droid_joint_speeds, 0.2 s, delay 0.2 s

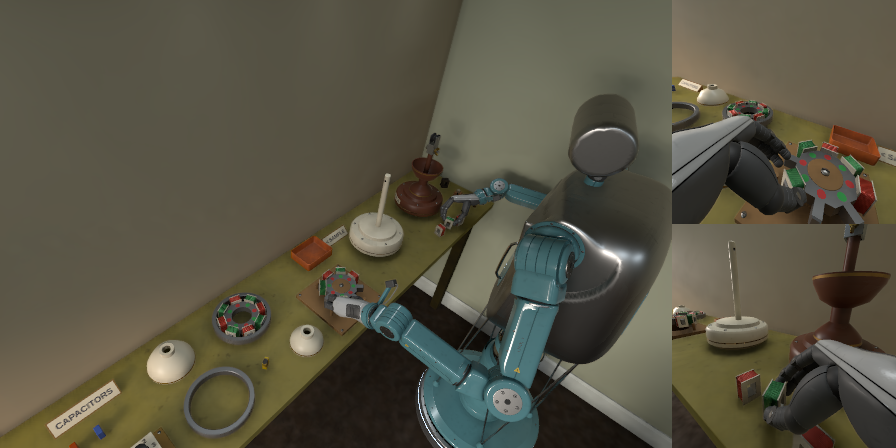R joints 2 39 -6 99 90 -47 -16, 434 -224 799, -5 68 -73, 95 25 17, 26, tips 15 25 124, 21 66 125, 4 66 125. L joints -15 27 24 117 44 -44 51, 447 398 850, 52 -55 -66, -72 -69 1, 41, tips 14 -18 124, 20 -75 125, 4 -74 125. Torso joints 291. Base. Camera 52 970 1733, 47 -59 -65, -74 -67 8

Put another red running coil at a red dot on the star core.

[-0.06, 0.27, 0.26, 0.20, 0.19, -0.15, 0.19, 0.89, 0.000, 0.000, 0.000, 0.000, 0.000, 0.000, 0.000, 0.000, 0.000, 0.08, -0.04, -0.40, 0.25, -0.10, -0.11, -0.05, 0.58, 0.000, 0.000, 0.000, 0.000, 0.000, 0.000, 0.000, 0.000, 0.000, 0.000, -0.001, 0.001, 0.00]
